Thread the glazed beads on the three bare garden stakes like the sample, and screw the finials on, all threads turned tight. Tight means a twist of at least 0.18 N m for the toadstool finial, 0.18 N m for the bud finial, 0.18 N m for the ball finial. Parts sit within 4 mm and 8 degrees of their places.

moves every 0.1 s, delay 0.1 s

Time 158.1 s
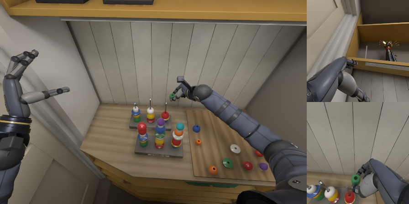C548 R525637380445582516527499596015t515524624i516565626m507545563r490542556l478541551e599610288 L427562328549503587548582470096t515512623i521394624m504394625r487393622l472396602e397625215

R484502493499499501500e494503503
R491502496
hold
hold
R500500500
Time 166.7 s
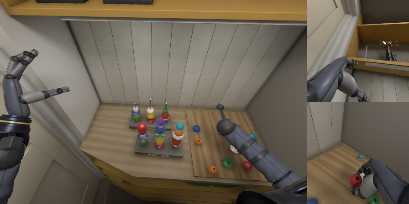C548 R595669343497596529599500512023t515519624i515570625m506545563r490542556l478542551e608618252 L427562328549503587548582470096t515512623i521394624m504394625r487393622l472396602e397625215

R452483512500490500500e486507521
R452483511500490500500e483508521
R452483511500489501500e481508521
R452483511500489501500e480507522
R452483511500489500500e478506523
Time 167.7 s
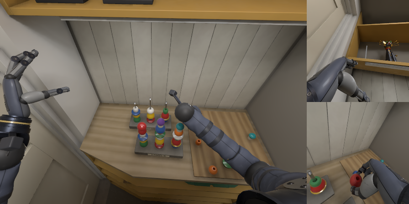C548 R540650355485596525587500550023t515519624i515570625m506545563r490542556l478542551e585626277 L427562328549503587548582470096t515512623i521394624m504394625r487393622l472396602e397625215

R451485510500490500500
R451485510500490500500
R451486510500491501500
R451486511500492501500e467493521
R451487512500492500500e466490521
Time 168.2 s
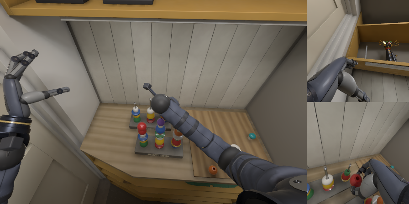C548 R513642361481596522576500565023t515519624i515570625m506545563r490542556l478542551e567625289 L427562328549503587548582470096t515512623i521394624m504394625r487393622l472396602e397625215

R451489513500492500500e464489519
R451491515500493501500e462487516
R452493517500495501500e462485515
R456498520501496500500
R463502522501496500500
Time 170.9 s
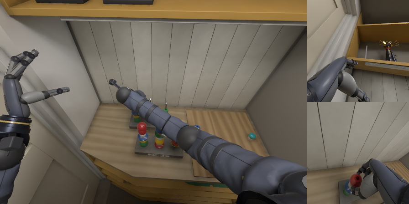C548 R474652381478596519565500576023t515519624i515570625m506545563r490542556l478542551e532612303 L427562328549503587548582470096t515512623i521394624m504394625r487393622l472396602e397625215

R500506500e502499501
hold
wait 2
R500500500t501514498i502486497
Rt500505499i501495499
R501493500t500499500i500501500
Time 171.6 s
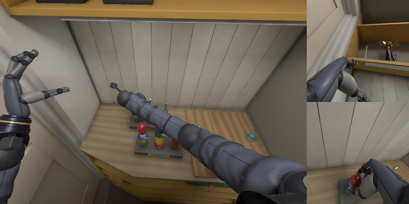C548 R474656381478596519565500576023t515519624i515570625m506545563r490542556l478542551e533611303 L427562328549503587548582470096t515512623i521394624m504394625r487393622l472396602e397625215

R501483499t500498500i500502500
R504473499t500497500i500503500
R509467498t500496500i500504500
R522470498500502500500t500489500i500513500m500499505r500500503l500499504
R537477498500503500500t500491500i500512500m500498507r500499504l500499503
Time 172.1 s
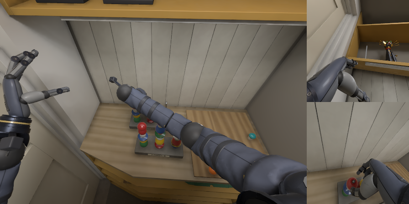C548 R476645380478596519565500576029t515515624i515574626m506545563r490542556l478542551e536611305 L427562328549503587548582470096t515512623i521394624m504394625r487393622l472396602e397625215

R547487497500504500500t500495500m500498507r500498507l501498505e538507500
R552495496500506500500m500500506r500499504l500500503e541508496
R553503493500508501500m500501504r500500503l500500503e540511490
R552506491501509501500m500501503r500500502l500500503e538512486
R551509488501510500500r500499503l500500502e537511484
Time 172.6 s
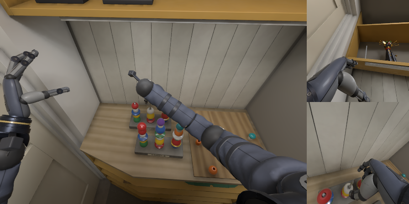C548 R501639378479595522572500569042t515507624i515586626m506543573r490541563l478540556e555615303 L427562328549503587548582470096t515512623i521394624m504394625r487393622l472396602e397625215

R550512486500510500500r500500502
R550514485500511500500r500500502l501500501
R549515483501512500500r500500501
R548516481501513500500
R546516479501513501500l500499501e530505475
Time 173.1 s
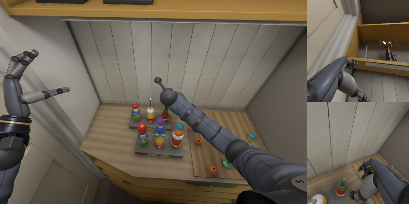C548 R529646370483595527585500553042t515507624i515586626m506543574r490540566l479540559e575621292 L427562328549503587548582470096t515512623i521394624m504394625r487393622l472396602e397625215

R544517477501513501500e530503474
R544518475501513500500
R543519474501513500500
R541520473501513500500
R540520471500512500500
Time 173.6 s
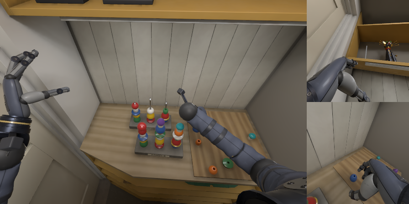C548 R554655357489594533595500530042t515507624i515586626m506543574r490540566l479539560e591623276 L427562328549503587548582470096t515512623i521394624m504394625r487393622l472396602e397625215

R539520470500512500500e523496470
R538521468501512500500e522495469
R536522467501511499500e519494468
R534522466501510499500e517493467
R533522465501509500500e516492467
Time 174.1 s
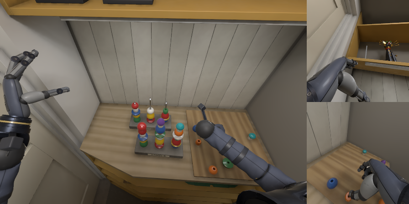C548 R576667340497593536600500508042t515507624i515586626m506543574r490540566l479539560e603621258 L427562328549503587548582470096t515512623i521394624m504394625r487393622l472396602e397625215

R532523464500508500500e516490467
R530524463500507500500e513489469
R527525465500506500500e511489471
R523524468500504500500e508491475
R517521474500503499500e505493481
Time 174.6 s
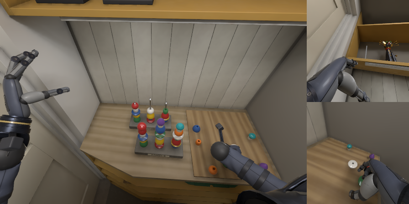C548 R593680320502593537600500493042t515507624i515586626m506543574r490540566l479539560e611616240 L427562328549503587548582470096t515512623i521394624m504394625r487393622l472396602e397625215

R513519481
R508514489
R504509495
R501504498
hold
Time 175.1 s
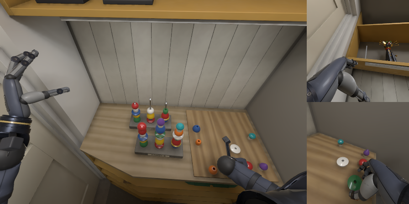C548 R600689311504593537600500491042t515507624i515586626m506543574r490540566l479539560e612614234 L427562328549503587548582470096t515512623i521394624m504394625r487393622l472396602e397625215

hold
R500500500
R500501501t500504500i500497500
R499506501i500496500
R499511500t500504500
R499511500t500504500i500496500
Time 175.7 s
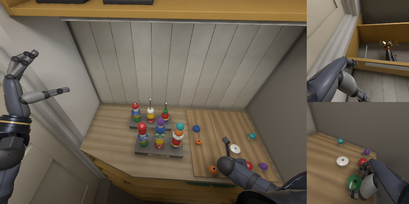C548 R600691311504593537600500491038t515510624i515584626m506543574r490540566l479539560e611614234 L427562328549503587548582470096t515512623i521394624m504394625r487393622l472396602e397625215

R500508500i500496500
R500504500t500503500i500495500
Rt500504500i500495500
Rt501500500i500499500
Rt501506499i501493499m500500499r500500499l500500499
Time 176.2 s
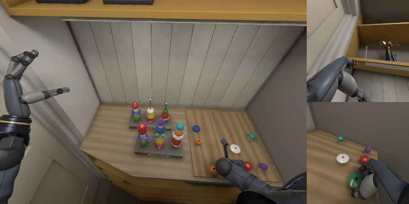C548 R600695311504593537600500491032t514514624i515578626m506543574r490540566l479539560e609616234 L427562328549503587548582470096t515512623i521394624m504394625r487393622l472396602e397625215

Rt501513499i502486498m500500497r500500497l501500497
R500499500t501518498i502483497
R499493501500498500500m500500497r500500497l501501497
R498486502500496500500t501519497i502481497m500500497r500500497l501500497e510490501
R492477506500492500500m500500497r500500497e514487504
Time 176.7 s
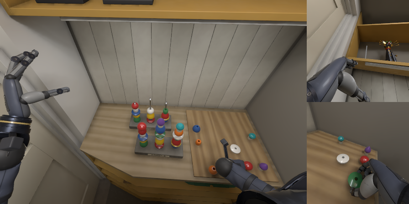C548 R599693311503593537600500492030t515515625i515577625m506544571r490540563l479539557e610615234 L427562328549503587548582470096t515512623i521394624m504394625r487393622l472396602e397625215

R485469512500489500500m500500497r500500497l500500498e514486507
R478466518500486500500e512489511
R473466522500484500500m500500497r500501497l500500498e509492516
R469468524500484501500e506495519
R467469525500484501500m500500497l500501498e503497521
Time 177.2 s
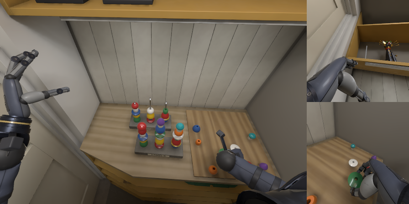C548 R590677319495593537599500515030t515515625i516577626m506544567r490540559l479540554e616609239 L427562328549503587548582470096t515512623i521394624m504394625r487393622l472396602e397625215

R466472525500483500500m500501498r499501498e500500523
R465473526501483500500e498502524
R464474526500483500500
R464475525500483500500i501482496m500501499r500502499l500501499
R463476526500482501500
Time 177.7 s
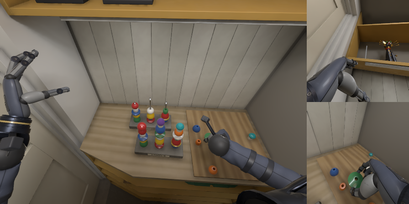C548 R570661333484593533589500545030t515515625i516577626m506545563r490541557l479541552e616610252 L427562328549503587548582470096t515512623i521394624m504394625r487393622l472396602e397625215

R463477526500482501500
R463477526500483500500e488504529
R462478526500483500500e486503531
R461479526500483501500e484504530
R461480526501483501500e481504530
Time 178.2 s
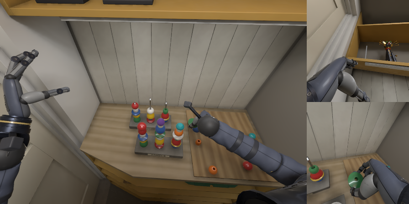C548 R549649347474593526569500572031t515515625i515577625m506545563r490543556l478541551e609613268 L427562328549503587548582470096t515512623i521394624m504394625r487393622l472396602e397625215

R461480526501483500500e479502530
R460481526500483500500e477501531
R459482526500484501500e475499531
R459483526500484501500
R458485526500485500500
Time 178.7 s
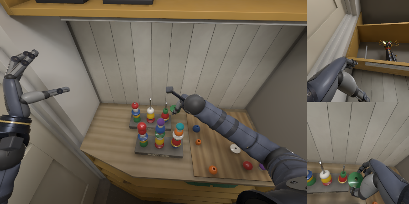C548 R526638361467593516543500590031t515515625i515577625m506545563r490543556l478541551e596614286 L427562328549503587548582470096t515512623i521394624m504394625r487393622l472396602e397625215

R458488525500485500500
R461491523500486501500
R464494521501488501500
R471497517501491501500
R478500513500493500500
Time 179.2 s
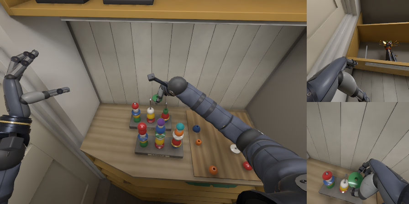C548 R504632375463593506516500599031t515515625i515577625m506545563r490543556l478541551e580611300 L427563328549503587548582470096t515512623i521394624m504394625r487393622l472396602e398625215

R485502508500496500500
R491502504
R497501502
hold
hold
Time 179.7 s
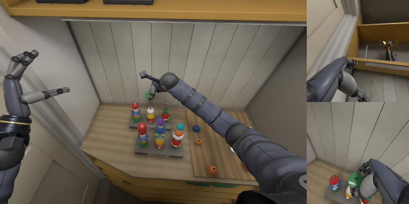C548 R496633379463593504510500600031t515515625i515577625m506545563r490543556l478541551e573610304 L427563328549503587548582470096t515512623i521394624m504394625r487393622l472396602e397625215

hold
hold
R501503500
R501507500
R500513500500499499500
R500521500499498498500
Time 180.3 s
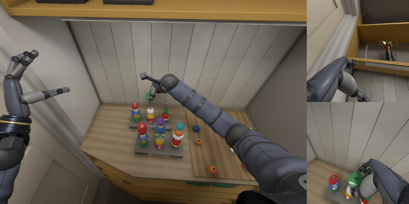C548 R497635379463593504510500600031t515515625i515577625m506545563r490543556l478541551e574611303 L427563328549503587548582470096t515512623i521394624m504394625r487393622l472396602e397625215

R499531500499498497500e499504497
R499538500499498497500
R500536500499499498500
R500531500500500499500
R500522500
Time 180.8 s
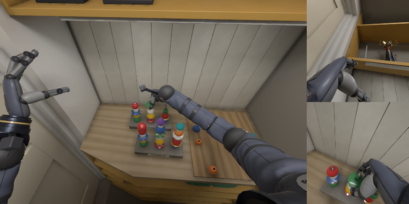C548 R496653379467594501507502600031t515515625i515577625m506545563r490543556l478541551e572614301 L427562328549503587548582470096t515512623i521394624m504394625r487393622l472396602e397625215

R500514499
hold
R501501500
R501500500
hold
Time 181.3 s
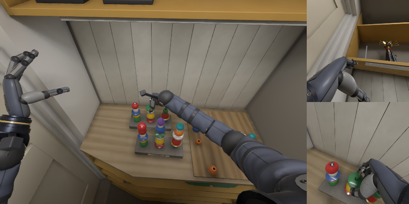C548 R496658379467594501507501600031t515515625i515577625m506545563r490543556l478541551e571616299 L427562328549503587548582470096t515512623i521394624m504394625r487393622l472396602e397625215

Rt501514498i501486498
R500501500t500505500i500495500
R500500500t500499500i500501500
R500493500t500498500i500502500
R503485500t500497500i500503500
